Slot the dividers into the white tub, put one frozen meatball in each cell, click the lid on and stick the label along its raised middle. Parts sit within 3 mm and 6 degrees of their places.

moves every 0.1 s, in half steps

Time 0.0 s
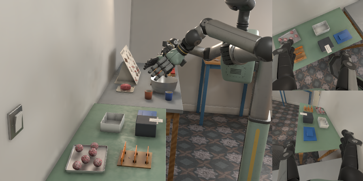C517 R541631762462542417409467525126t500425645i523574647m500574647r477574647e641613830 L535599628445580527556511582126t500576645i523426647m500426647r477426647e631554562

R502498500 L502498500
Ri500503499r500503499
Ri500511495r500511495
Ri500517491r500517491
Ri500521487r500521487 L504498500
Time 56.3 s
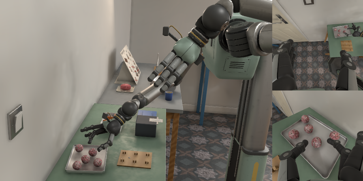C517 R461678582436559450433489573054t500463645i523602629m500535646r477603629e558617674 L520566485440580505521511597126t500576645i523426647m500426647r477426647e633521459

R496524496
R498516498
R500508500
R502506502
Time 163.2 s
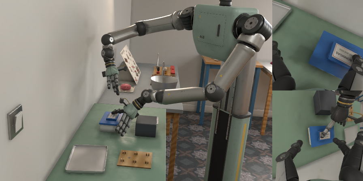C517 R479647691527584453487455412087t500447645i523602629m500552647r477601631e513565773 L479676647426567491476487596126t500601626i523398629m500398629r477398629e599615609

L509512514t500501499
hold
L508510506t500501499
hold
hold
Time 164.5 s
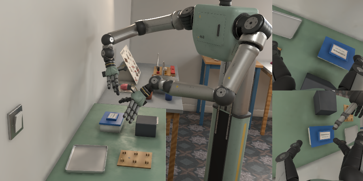C517 R479647691527584453487455412089t500446645i523602629m500552647r477601631e513564773 L490655640427567489477491597126t500603625i523398629m500398629r477398629e606615596

L527458477
L517472485
L510484490
L506492494
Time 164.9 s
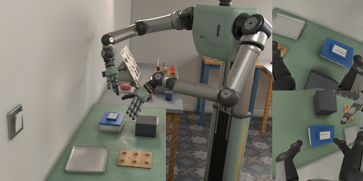C517 R479647692527584453487455412089t500446645i523602629m500552647r477601631e513564773 L493650637427568489477492597126t500603625i523398629m500398629r477398629e610615592

hold
hold
hold
hold
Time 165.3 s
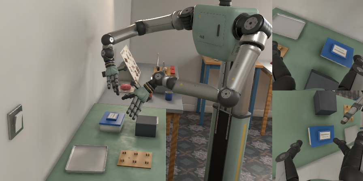C517 R479647691527584453487455412089t500446645i523602629m500552647r477601631e513564773 L493650637427568489477492597126t500603625i523398629m500398629r477398629e610615592

hold
hold
hold
hold
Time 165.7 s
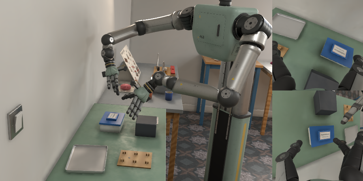C517 R479647691527584453487455412089t500446645i523602629m500552647r477601631e513564773 L493650637427568489477492597126t500603625i523398629m500398629r477398629e610615592

done
